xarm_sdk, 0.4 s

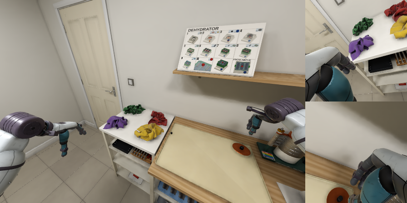R 753 -461 227, 2 1 -100, 90 -44 1, 21, tips 22 38 153, 34 79 155, 9 79 154. L 418 551 212, 0 1 -100, -98 -18 0, 119, tips 21 14 152, 30 -130 154, 6 -130 154. Base. Camera 135 22 683, 86 22 -47, 25 -97 0
right.set_servo_cartesian([753.5, -461.4, 226.8, 179.2, -0.9, 64.0])
right.set_gripper_position(149)
right.move_thumb(21.6, 37.5, 153.2)
right.move_index(33.8, 78.6, 154.5)
right.move_middle(9.0, 79.2, 154.3)
left.set_servo_cartesian([418.3, 551.4, 211.6, -180.0, 0.3, -79.8])
left.set_gripper_position(850)
left.move_thumb(21.4, 13.5, 151.9)
left.move_index(29.9, -129.6, 153.6)
left.move_middle(5.8, -130.1, 154.5)
base.move(0.0, 0.0, 0.0)

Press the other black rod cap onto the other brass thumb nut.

right.set_servo_cartesian([767.6, -358.2, 201.2, 180.0, -0.8, 62.7])
right.set_gripper_position(153)
right.move_thumb(21.5, 37.6, 153.2)
right.move_index(33.9, 78.5, 154.5)
right.move_middle(9.1, 79.1, 154.3)
left.set_servo_cartesian([418.2, 551.4, 211.5, -179.9, 0.2, -79.8])
base.move(0.2, 0.1, 0.0)
